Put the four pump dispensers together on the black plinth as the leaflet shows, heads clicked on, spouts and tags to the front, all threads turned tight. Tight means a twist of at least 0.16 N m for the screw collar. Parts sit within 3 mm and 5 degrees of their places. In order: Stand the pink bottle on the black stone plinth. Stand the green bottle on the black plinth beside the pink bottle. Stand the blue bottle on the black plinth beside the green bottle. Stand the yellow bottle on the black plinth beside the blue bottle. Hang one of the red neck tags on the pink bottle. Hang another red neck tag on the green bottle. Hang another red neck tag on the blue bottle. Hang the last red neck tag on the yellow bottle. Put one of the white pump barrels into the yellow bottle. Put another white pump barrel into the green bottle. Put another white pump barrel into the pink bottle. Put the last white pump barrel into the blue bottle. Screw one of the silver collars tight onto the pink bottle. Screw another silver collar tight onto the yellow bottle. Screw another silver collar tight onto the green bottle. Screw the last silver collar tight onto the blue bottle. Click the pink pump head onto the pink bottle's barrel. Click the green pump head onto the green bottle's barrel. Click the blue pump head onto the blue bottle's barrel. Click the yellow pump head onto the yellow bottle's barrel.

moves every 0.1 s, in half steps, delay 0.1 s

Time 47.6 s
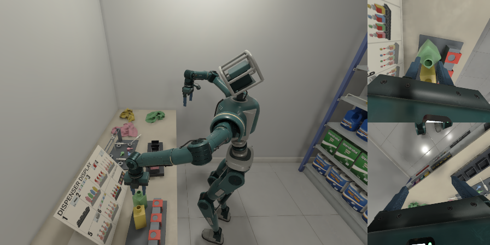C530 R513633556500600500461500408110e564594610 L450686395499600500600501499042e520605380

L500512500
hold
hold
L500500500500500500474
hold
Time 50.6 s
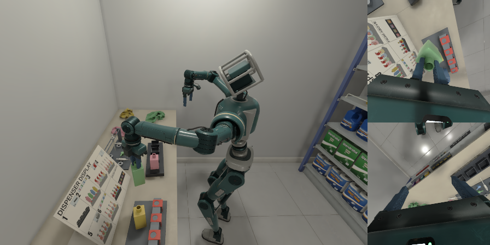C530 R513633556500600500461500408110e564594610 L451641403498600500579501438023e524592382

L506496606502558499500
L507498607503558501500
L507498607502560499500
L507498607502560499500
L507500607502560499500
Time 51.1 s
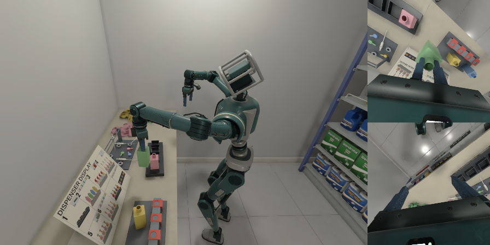C530 R513633556500600500461500408110e564594610 L453639430499600499535500406023e518583391

L507500607502560499500
L506500606501558502500
L506498606501556502500
L507500607502556499500e461498558
L507504607502554499500e455510560
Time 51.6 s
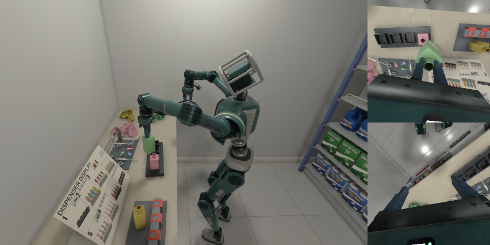C530 R513633557500600500461500408110e564594610 L455639459499600499481499402023e509577406

L504522599500552500500e456520557
L504542588500550500500e457530551
L503570560502546499500e463536535
L502592532502544499500e470540519
L502604511502540499500
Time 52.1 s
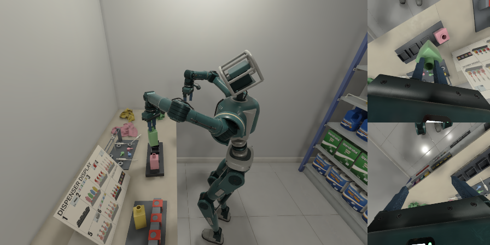C530 R513633557500600500461500408110e564594610 L457648483500600499438500421023e498583420

L501600502500534500500
L499580498501520502500
L501556497500510500500
L501528497
hold
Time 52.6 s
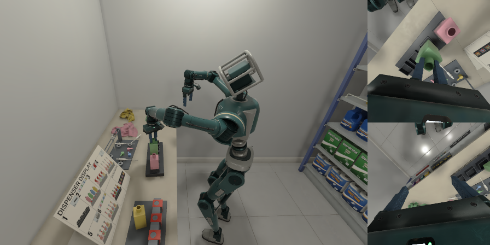C530 R513633557500600500461500408110e564594610 L457670485500600500421500439023e493592422

hold
hold
hold
L501508502503500501500
L503518501504500502500
L502520499504498502500
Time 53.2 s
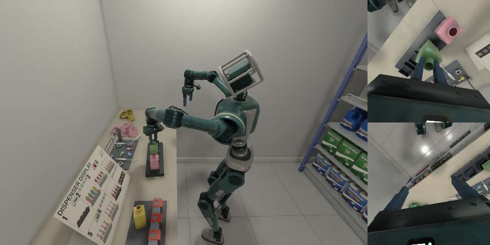C530 R513633557500600500461500408110e564594610 L457673485500600501421501439023e492592422

L502514499
L501512502503500501500
L501512502
L500514500
L500514500
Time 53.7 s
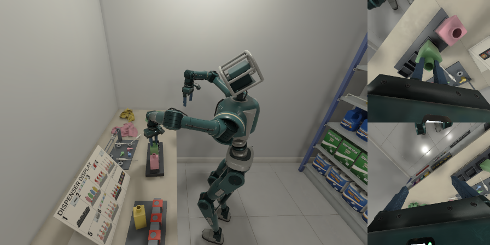C530 R513633557500600500461500408110e564594610 L458676485499600503421501439023e492594421

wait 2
L500500500
hold
L500502500
L500512500
L500524500
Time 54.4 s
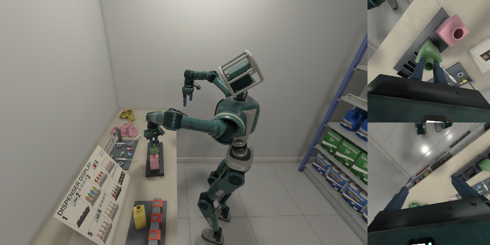C530 R513633557500600500461500408110e564594610 L458678485499600503421501439023e492595421

L500526500
L499520498500500500515
L500512500
hold
hold
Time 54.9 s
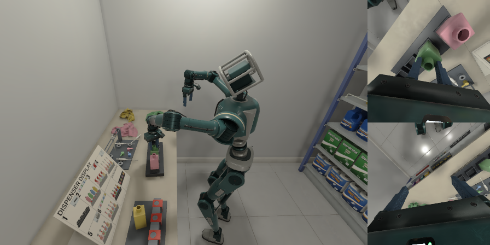C530 R513633557500600500461500408110e564594610 L458683485499600503421501439038e491597422

hold
hold
L500482500
L500464500
L500444500e510482486
L500434500e511480488
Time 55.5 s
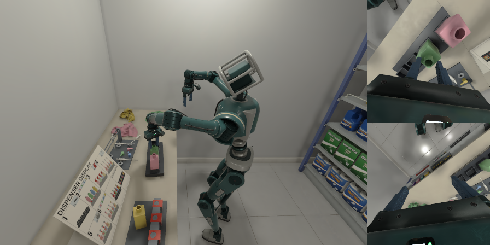C530 R513633557500600500461500408110e564594610 L458678484499600503421501439038e491595422

L500436500e512478490
L498450501
L498472501
L500490500
hold
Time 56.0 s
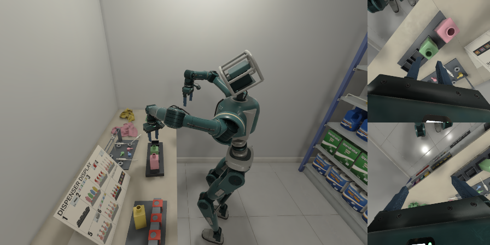C530 R513633557500600500461500408110e564594610 L458666485499600503421501439038e494590420

hold
hold
B507496500
B520490500
B534483499
B545477499
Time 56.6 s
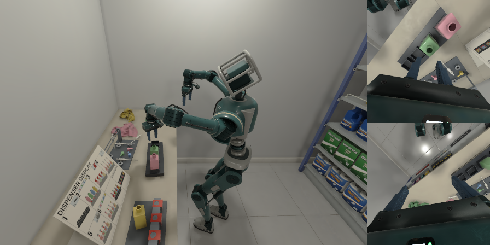C530 R510633560500600500461500408110e561594613 L454665488499600503421501439038e492590422

B550474499
B550475499
B544478499
B534483499
B520490500
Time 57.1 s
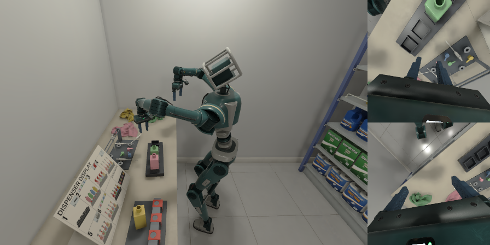C530 R491633583500600500461500408110e544594634 L436666511499600503421501439038e473590444

hold
hold
hold
hold
hold
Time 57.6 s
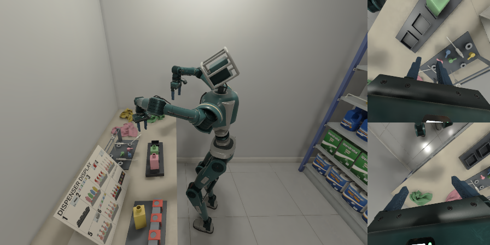C530 R490633584500600500461500408110e540594638 L434666513499600503421501439038e470590448

hold
hold
L504498473500488500500
L508496445498472501504
L513496416498454501500
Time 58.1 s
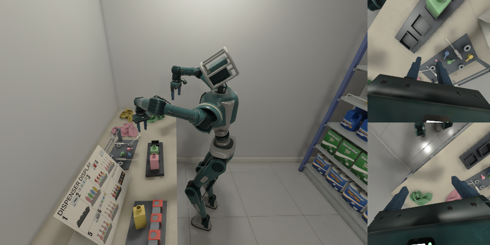C530 R489633585500600500461500408110e540594638 L434666510499600503424501435038e470590446

L517500399497442502500
L516504390497432502500
L516504390498428504500e551524416
L517504392496424505500e555534415
L516504395496422505500
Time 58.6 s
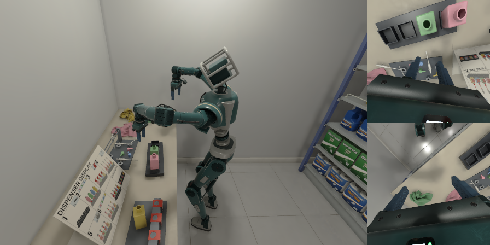C530 R489633585500600500461500408110e540594638 L437666482496600499473498404042e482592426

L515504400497422507500
L513504404499422506500
L512504407500422507500
L513504409498422508500
L512504411498422508500
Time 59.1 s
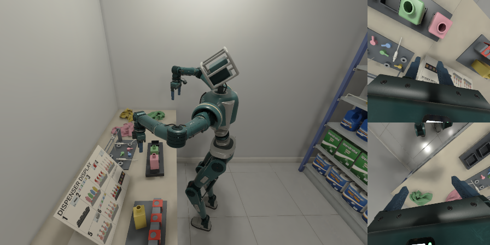C530 R489633585500600500461500408110e540594638 L441666456492600495543499410042e497607407

L511502413498422508500
L511502413499422510500e546606487
L512502411500422512500
L513504409500420512500e543560496
L511502410502420511500e545532493
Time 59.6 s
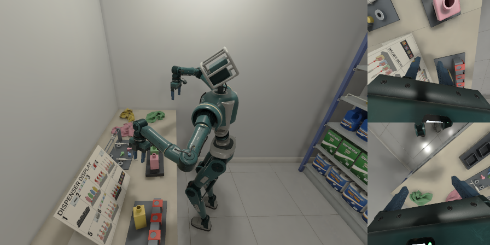C530 R489633585500600500461500408110e540594638 L444667433488599491591507460042e510635401

L511502410503422512500e544514491
L512500411501422513500e546508490
L511502413502422515500e541510493
L509500414502422515500e532518498
L511502413505424516500e526516500
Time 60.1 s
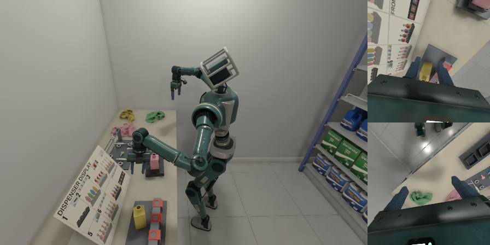C530 R489633585500600500461500408110e540594638 L446668410485598486593519531042e522641399

L511502413505424516500e529508498
L512502411506424517500e525508498
L511502410505424518500
L511504410507424519500
L510502408507424519500
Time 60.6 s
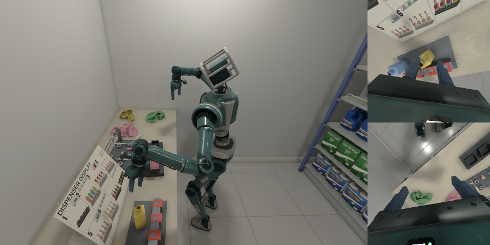C530 R489633585500600500461500408110e540594638 L449668386482596481547526584042e528645399

L513502404507424519500
L513502402508426521500
L512504400510426522500
L512504395508428523500
L511502391507430522500
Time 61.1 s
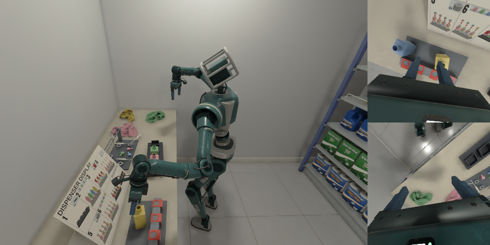C530 R489633585500600500461500408110e540594638 L453669360478595477478518596042e528648400

L513502390508432521500
L514508392508438521500
L514516399507446519500
L508526431503466512500
L502532466500484504500
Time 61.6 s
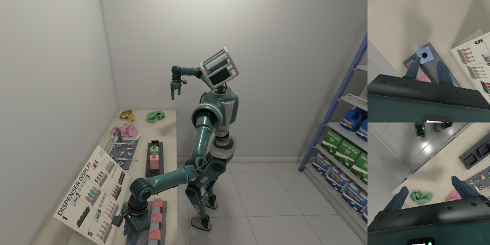C530 R489633585500600500461500408110e540594638 L456672332475593474428500570042e521642400

L500522488
hold
hold
hold
hold
L496516498498500504500
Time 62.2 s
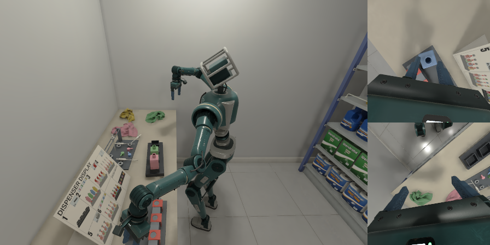C530 R489633585500600500461500408110e540594638 L456676330475593472426500567042e519642400

L493532497497500507500
L494544499499500506500
L498542501
L500534500
L500524500
